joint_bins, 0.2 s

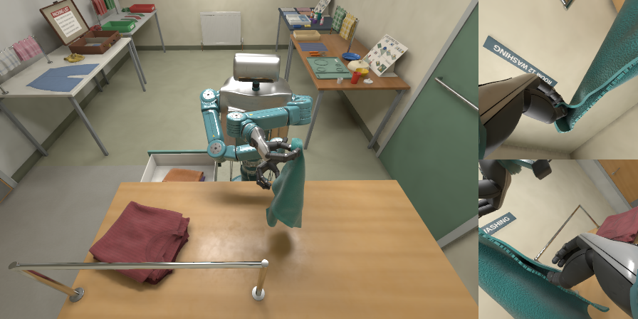R joints 74 -11 -79 89 -29 -109 165, 564 96 1132, 92 38 -2, 38 -92 0, 20, tips 16 30 123, 21 63 124, 4 67 125. L joints 125 -6 -98 56 21 -110 -12, 612 138 1352, 6 99 10, -100 6 0, 0, tips 16 -40 124, 21 -54 125, 4 -53 124. Torso joints 280. Base. Camera 1086 24 1793, -69 -8 -72, -10 99 -1

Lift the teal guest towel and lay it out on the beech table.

128 128 128 128 128 128 128 56 128 128 128 128 129 128 129 127 128 128 128 128 128 128 128 128 0 128 128 128 128 128 128 128 128 128 128 128 128 128
